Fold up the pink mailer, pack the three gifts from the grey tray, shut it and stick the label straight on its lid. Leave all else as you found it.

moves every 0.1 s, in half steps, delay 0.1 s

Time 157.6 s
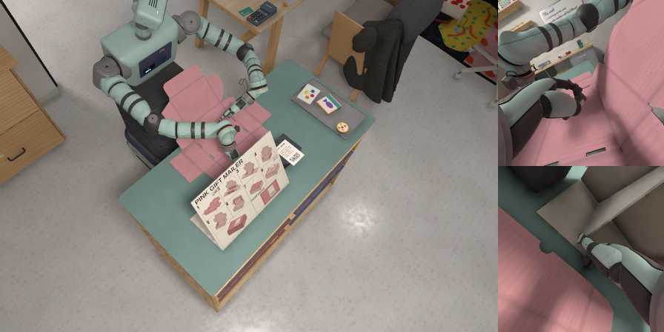C564 R503856428482598509559518421000t554580567i519568588m504571593e422805447 L493843487452588497548529583000t528435579i524409603m504466554e514830574

L430462565511496506500
L440476554509498505500
L457500540
L469518530
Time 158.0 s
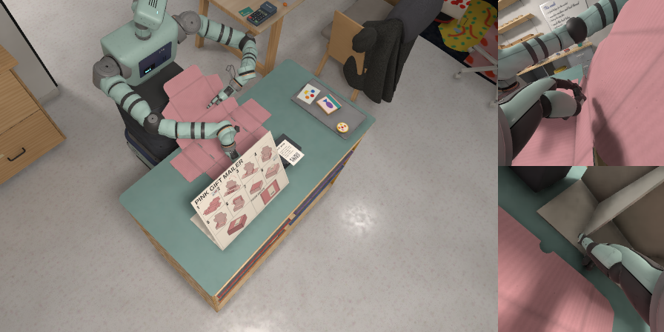C564 R503856428483598508559517421000t554580567i519568588m504571593e422806447 L480838500450586501544524586000t528435579i524408602m504466554e516827587

L473526523501500503500
L476528521
L478528522
L478526522
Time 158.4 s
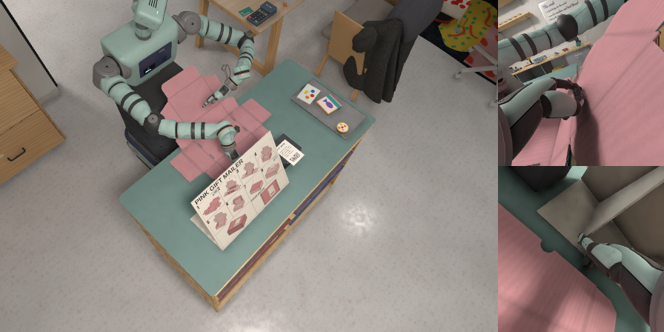C564 R503856428483598508559517421000t554580567i519568588m504571593e422806447 L474844505448586502544525587000t528435579i524408602m504466554e514830593

L477524520
R489496507 L483518513
R480496516
R474498521 L496500501
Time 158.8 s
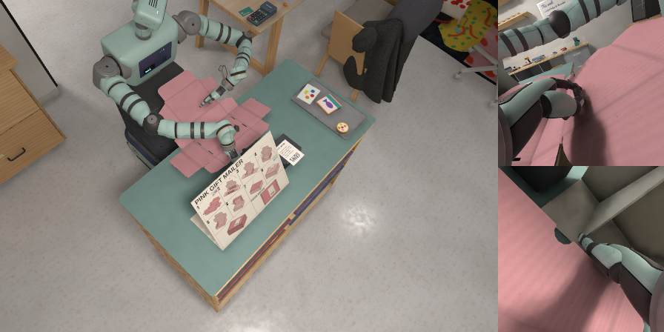C564 R502856429483598508559517421000t554580567i519568588m504571593e421806447 L471849509448586502544525587000t528435579i524408602m504466554e512834597

R473498525
R478496520
hold
hold
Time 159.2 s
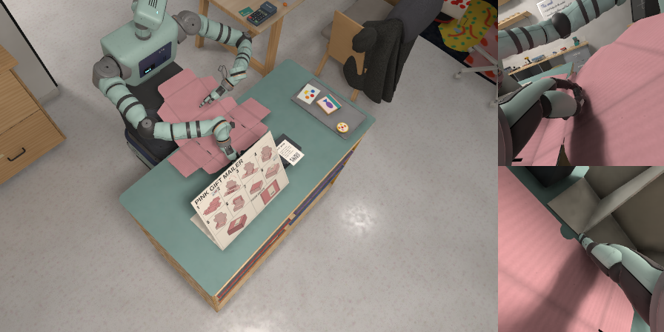C564 R498856433483598508559517421000t554580567i519568588m504571593e416807442 L471849508448586502544524587000t528435579i524408602m504466554e511834597

R497498501
hold
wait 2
R495496503
R493496502
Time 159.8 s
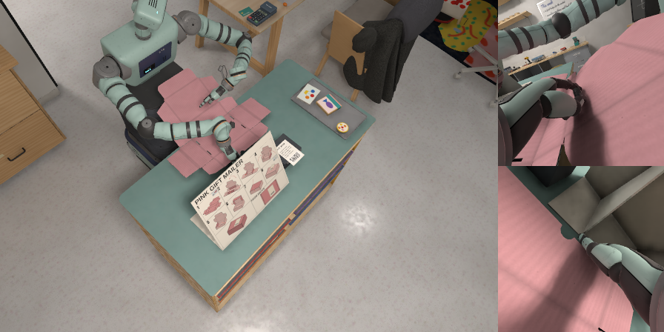C564 R498856433483598508559517421000t554580567i519568588m504571593e416807442 L471849508448586502544524586000t528435579i524408602m504466554e511834597

hold
hold
hold
R493496502
R488496504500502500500 L498494499
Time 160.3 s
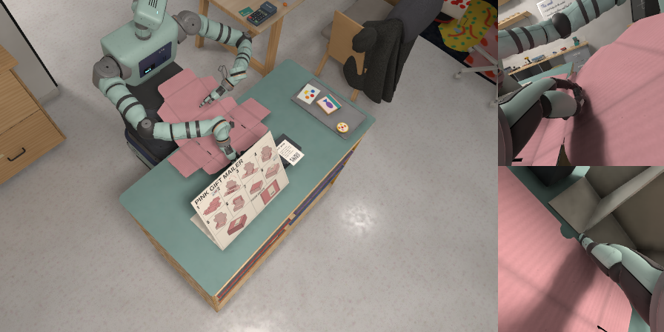C564 R497856433483598508559517421000t554580567i519568588m504571593e416807442 L471849508448586502544524587000t528435579i524408602m504466554e511834597

R485498506 L504476493500502500500
R487498506500502500500 L516458484499502496500
R492496506500502500500 L534458461500502481500
R495496503 L552470439501500465500
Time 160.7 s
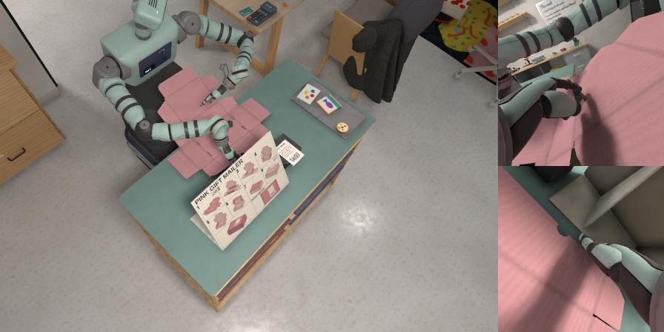C564 R495856434483598509558517420000t554580567i519568588m504571593e414807440 L474844506451587502546523586000t528435579i524408602m504466554e513831595

L561486424499496451500
L563500418498494442500
L563506418499494441500e501472416
L559512425499494445500
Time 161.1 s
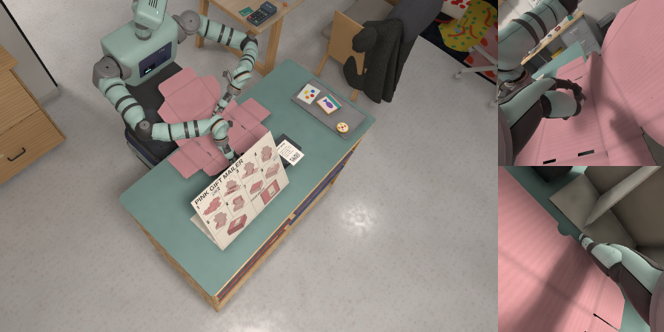C564 R495856434482598509558517420000t554580567i519568588m504571593e414807440 L489843489486599503549505587000t528435579i524408602m504466554e518821579

L538532449500496462500
L516550476498498480500
L506548494
L503538503
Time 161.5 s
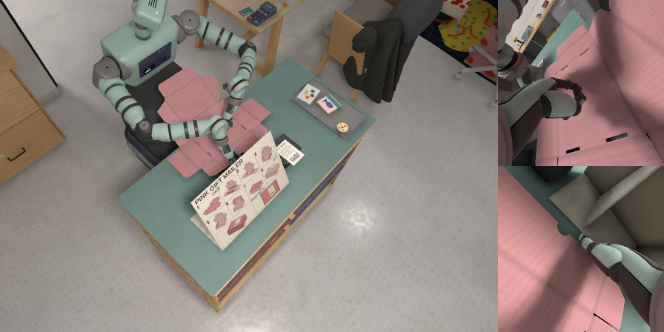C564 R495856434483598509558517420000t554580567i519568588m504571593e414807440 L497851479508600503547493588000t528435579i524408602m504466554e516821568

L503530505
R497494501 L500526506501500498500
R494484504501498498500i500499499 L499522504
R489472507501494496500 Li501504501
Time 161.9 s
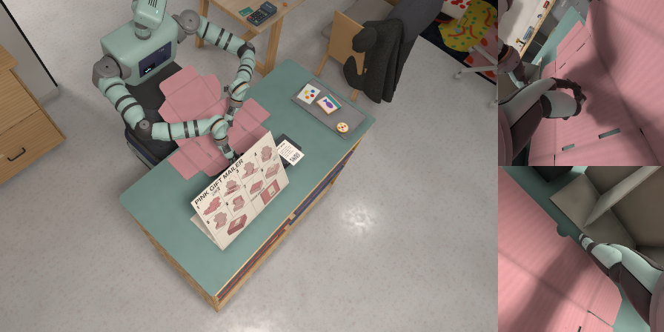C564 R495856435482598509558518420000t554580567i519569589m504571593e414807440 L498855480508600500547496588000t528435579i524404601m504466554e515825570

R485466508503488492500 Li501505502
R480466510504482489500i500496498
R472464516508472484500
R463464521513464481500i500495498 Li500507502
